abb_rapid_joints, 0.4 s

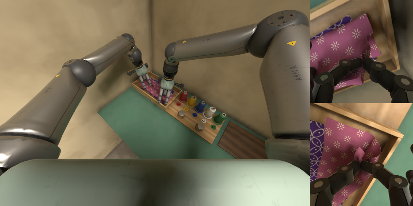R joints 106 14 -122 89 -59 13 1, 575 -71 911, 6 3 -100, -96 28 -5, 0, tips 0 -10 144, 23 77 145, 0 5 145, -23 77 145. L joints 81 10 -80 44 -72 -13 -40, 735 83 902, 25 -13 -96, 91 37 18, 0, tips 0 10 143, 23 -78 145, 0 -5 145, -23 -78 145. Torso joints 743. Base. Head 0 56. Camera 125 0 1459, 56 0 -83, 0 -100 0
T_ROB_R: MoveAbsJ [106.0,14.5,-122.4,88.8,-59.1,13.2,0.5], vmax, fine, tool0;
T_ROB_R: g_MoveTo 0.0;
T_ROB_R: Set_thumb [0.0,-9.8,144.0];
T_ROB_R: Set_index [23.0,77.1,144.7];
T_ROB_R: Set_middle [0.0,4.8,145.2];
T_ROB_R: Set_ring [-23.0,77.2,144.7];
T_ROB_L: MoveAbsJ [81.0,10.4,-80.3,44.5,-72.5,-12.8,-39.6], vmax, fine, tool0;
T_ROB_L: g_MoveTo 0.0;
T_ROB_L: Set_thumb [0.0,10.3,143.4];
T_ROB_L: Set_index [23.0,-77.8,145.4];
T_ROB_L: Set_middle [0.0,-4.6,144.9];
T_ROB_L: Set_ring [-23.0,-78.1,145.1];
Set_torso [742.6];
Set_base [0.0,0.0,0.0];
Set_head [0.0,56.0];

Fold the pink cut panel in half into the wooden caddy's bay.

T_ROB_R: MoveAbsJ [108.5,10.2,-123.9,92.4,-60.4,10.0,-5.4], vmax, fine, tool0;
T_ROB_R: g_MoveTo 0.4;
T_ROB_R: Set_thumb [0.0,3.0,137.9];
T_ROB_R: Set_index [23.0,77.2,144.7];
T_ROB_R: Set_middle [0.0,-14.0,135.0];
T_ROB_R: Set_ring [-23.0,78.0,144.3];
T_ROB_L: MoveAbsJ [81.7,11.5,-81.5,47.3,-74.3,-13.2,-42.1], vmax, fine, tool0;
T_ROB_L: Set_thumb [0.0,-0.5,138.0];
T_ROB_L: Set_index [23.0,-77.8,145.5];
T_ROB_L: Set_middle [0.0,14.0,134.8];
T_ROB_L: Set_ring [-23.0,-78.3,144.6];
Set_base [0.0,0.1,0.0];
